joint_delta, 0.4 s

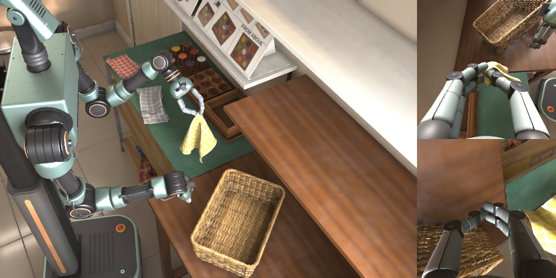R joints -1 -4 103 21 -88 -92, 468 -117 81, 24 43 -87, -10 90 41, 0, tips 0 -6 144, 12 2 146, -12 5 146. L joints 11 -1 119 34 -92 24, 539 100 283, 49 -57 -65, -87 -32 -38, 0, tips 0 6 146, 12 -5 147, -12 -5 147. Torso joints 800. Base. Camera 345 -1053 1484, 13 64 -76, 98 -17 3

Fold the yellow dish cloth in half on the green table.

Rt500500500i500500499m500499500 L541459406525529492500t500484492i500513494m500514494 B500500500
